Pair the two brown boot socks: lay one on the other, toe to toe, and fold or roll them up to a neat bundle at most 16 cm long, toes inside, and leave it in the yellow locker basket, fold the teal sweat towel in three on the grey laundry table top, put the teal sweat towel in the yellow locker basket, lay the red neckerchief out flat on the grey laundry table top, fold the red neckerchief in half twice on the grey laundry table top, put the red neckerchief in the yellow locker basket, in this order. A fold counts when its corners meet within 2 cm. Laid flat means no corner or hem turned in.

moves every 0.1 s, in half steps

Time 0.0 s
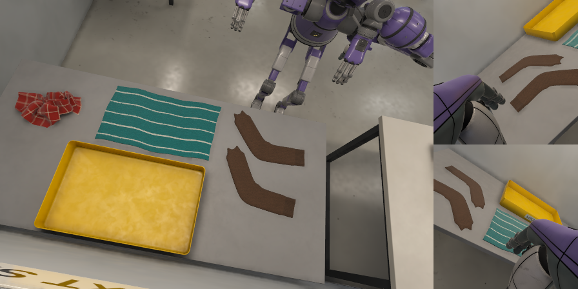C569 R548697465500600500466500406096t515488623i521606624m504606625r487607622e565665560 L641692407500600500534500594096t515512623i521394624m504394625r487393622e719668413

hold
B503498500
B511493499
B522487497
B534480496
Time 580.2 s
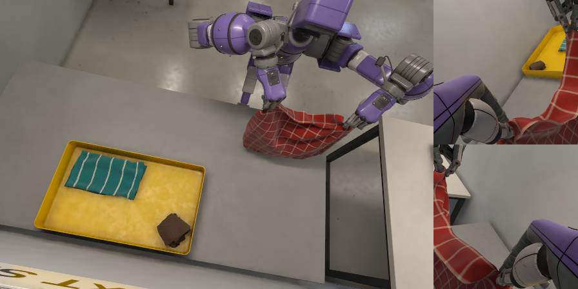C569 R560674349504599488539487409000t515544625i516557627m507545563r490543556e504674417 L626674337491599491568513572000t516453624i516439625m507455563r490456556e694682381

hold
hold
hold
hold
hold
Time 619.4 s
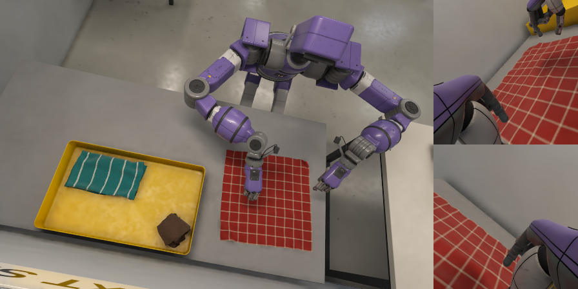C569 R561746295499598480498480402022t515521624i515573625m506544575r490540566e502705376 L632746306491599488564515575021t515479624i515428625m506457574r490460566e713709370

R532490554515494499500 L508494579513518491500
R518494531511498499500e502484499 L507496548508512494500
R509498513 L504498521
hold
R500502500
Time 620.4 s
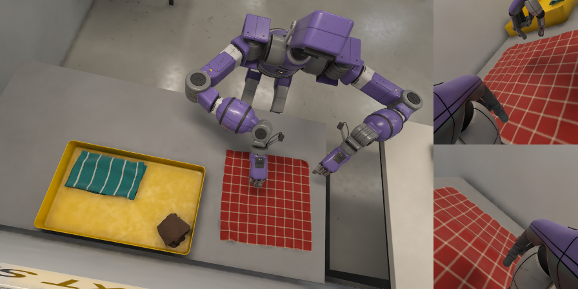C569 R566746309500599486499486401022t515521624i515573625m506544575r490540566e503703383 L635746323494600494570509571021t515479624i515428625m506457574r490460566e718707381

B460501500
B473501500
L496504493502500499500 B488501500
hold
hold
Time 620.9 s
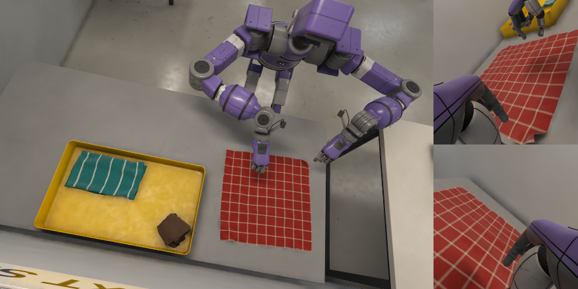C569 R568745319500599486499486401022t515521624i515573625m506544575r490540566e506703395 L637745333494600494570509571021t515479624i515428625m506457574r490460566e720707393

hold
hold
hold
hold
R504508494 L487508491498502501500
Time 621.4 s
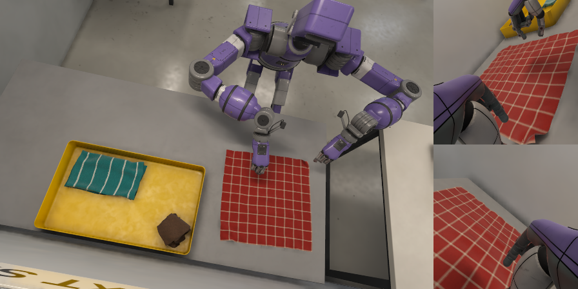C569 R568745319500599486499486401022t515521624i515573625m506544575r490540566e506703394 L636745332494600493570509571021t515479624i515428625m506457574r490460566e720707392

R510518488498500501500 L470516481496506504500
R516534478 L453530470495510507500
R522544473496498500500 L440538461491514509500
R523554470 L434548457492514511500
R520558474496500500500 L440554461492512511500
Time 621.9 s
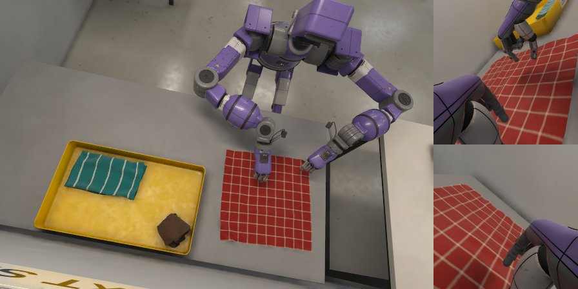C569 R573756313500599484500484401022t515521624i515573625m506544575r490540566e511708390 L622755323486598489576518563021t515479624i515428625m506457574r490460566e712712383

R512552485e515524490 L463550476494508505500
R504544496 L487544491
R500532500 L497532499498500501500
R500522500 L501522502
R500512500 L500510500
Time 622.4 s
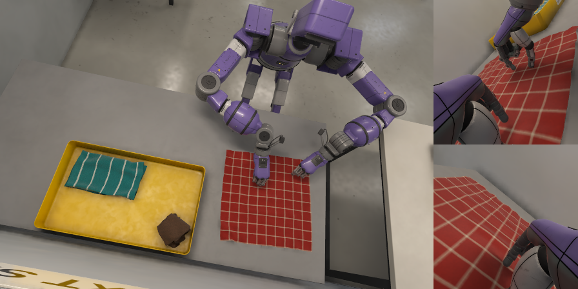C569 R574765311500598482500482402021t514522624i515573625m506544575r490540566e513713389 L619764321484598487577521560021t515479624i515428625m506457574r490460566e709717380

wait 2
Rt501499501
L503500501
L513502507
Rt502499500 L523502515
Rt502498500 L529504521
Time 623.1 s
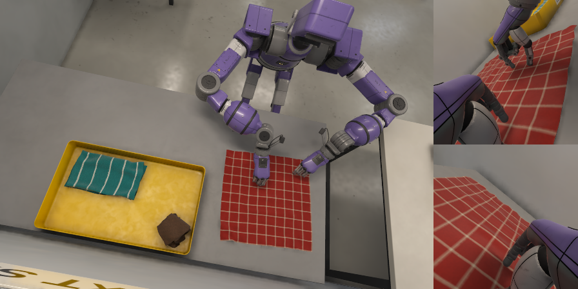C569 R574765311500598483500483402021t514522624i515573625m506544575r490540566e513713389 L621764323484598487577521560021t515479624i515428625m506457574r490460566e711717382

L531504522
L532502524
L532502524
L531502525
L531502525
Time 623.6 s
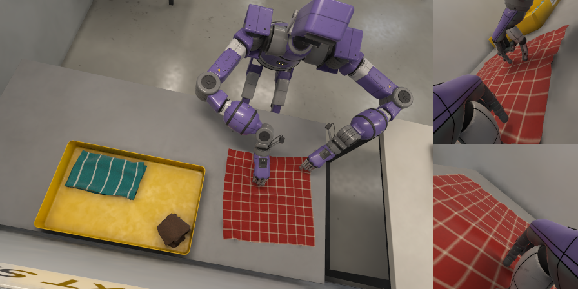C569 R574765311500598483500483402021t515522624i515573625m506544575r490540566e513713389 L629764329484598487577521560020t515477624i515428625m506457574r490460566e718716391

Rt501498501 L530498523
L529492521t499503500
L519478515
L513468509t500501500
L509462504
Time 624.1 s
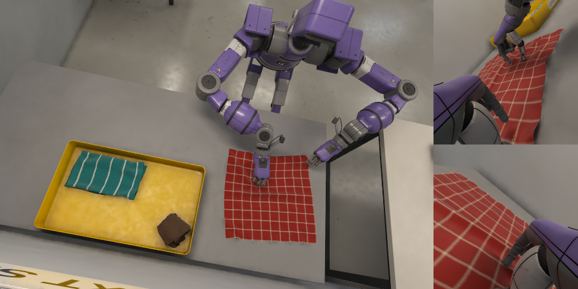C569 R574765311500598483500483402021t516522625i515573625m506544575r490540566e513713389 L635760334484598487577521560022t515479624i515428625m506457574r490460566e723712398

Rt500497501 L507462505502498499500t500499500
L506462504506492495500
Rt500497500 L505462502510488488500e492478484
L504464500514486484500e487482475
L504466500515484486500e484486472
